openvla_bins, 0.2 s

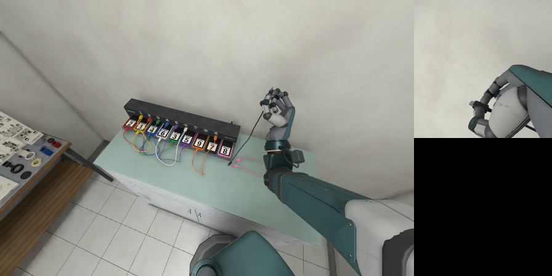R 164 -125 418, -56 -82 -7, 75 -54 38, 1, tips 20 35 107, 18 57 107, 6 45 63. Base. Head 60 55. Camera 784, 0 -57 -82

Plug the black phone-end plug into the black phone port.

129 128 128 128 128 128 0 128 128 128 128 128 128 128 128 128 123 128 117 128 128
